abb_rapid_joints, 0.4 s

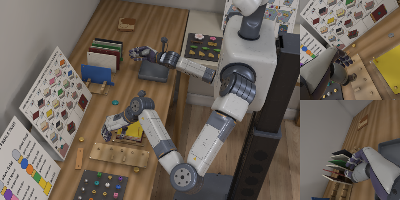R joints -11 5 10 112 -27 -32 128, 547 -363 108, 96 21 -16, 18 -96 -21, 9, tips 15 35 124, 21 59 126, 4 59 126, -13 60 122, -27 62 109. L joints 26 45 -41 122 24 -82 51, 498 201 96, 0 0 -100, -100 0 0, 31, tips 15 -24 125, 21 -70 126, 4 -70 126, -12 -70 122, -28 -72 110. Torso joints 735. Base. Camera 230 1342 1325, 9 -75 -66, -98 -17 6
T_ROB_R: MoveAbsJ [-11.1,4.6,10.1,112.3,-26.6,-31.9,127.9], vmax, fine, tool0;
T_ROB_R: g_MoveTo 9.2;
T_ROB_R: Set_thumb [15.3,34.8,124.0];
T_ROB_R: Set_index [21.2,59.0,125.7];
T_ROB_R: Set_middle [3.7,59.1,125.6];
T_ROB_R: Set_ring [-12.8,59.8,121.9];
T_ROB_R: Set_little [-27.0,61.6,108.7];
T_ROB_L: MoveAbsJ [25.9,44.7,-40.8,122.2,23.6,-82.3,50.8], vmax, fine, tool0;
T_ROB_L: g_MoveTo 31.0;
T_ROB_L: Set_thumb [14.7,-23.9,124.6];
T_ROB_L: Set_index [21.0,-70.0,125.6];
T_ROB_L: Set_middle [4.2,-69.9,125.8];
T_ROB_L: Set_ring [-12.4,-70.4,121.6];
T_ROB_L: Set_little [-27.6,-72.4,109.6];
Set_torso [734.8];
Set_base [0.0,0.0,0.0];

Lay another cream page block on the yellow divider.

T_ROB_R: MoveAbsJ [-0.7,-1.6,13.4,96.5,-70.2,-31.2,153.9], vmax, fine, tool0;
T_ROB_R: g_MoveTo 9.3;
T_ROB_R: Set_thumb [15.4,35.2,123.8];
T_ROB_R: Set_ring [-12.8,59.9,122.0];
T_ROB_L: MoveAbsJ [25.9,44.8,-40.8,122.3,23.6,-82.4,50.9], vmax, fine, tool0;
T_ROB_L: g_MoveTo 30.9;
T_ROB_L: Set_thumb [14.7,-23.7,124.6];
T_ROB_L: Set_index [20.9,-69.4,125.7];
T_ROB_L: Set_middle [4.2,-69.8,125.9];
T_ROB_L: Set_ring [-12.4,-70.4,121.7];
T_ROB_L: Set_little [-27.5,-72.2,109.6];
Set_base [0.0,0.1,0.0];
